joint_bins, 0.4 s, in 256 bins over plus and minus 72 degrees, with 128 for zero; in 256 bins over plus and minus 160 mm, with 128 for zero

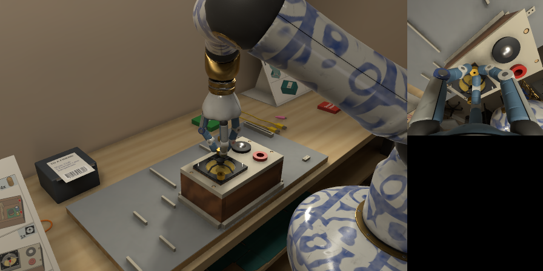R joints -55 56 -74 114 62 64 111, 477 13 138, 0 0 -100, -93 -37 1, 13, tips 0 -16 147, 10 9 146, -11 10 147. Torso joints 592. Base. Camera -30 545 584, 64 -60 -49, -68 -73 0

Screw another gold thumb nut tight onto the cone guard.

128 127 128 128 127 127 118 35 128 125 128 131 130 128 125 130 128 128 128 128 128
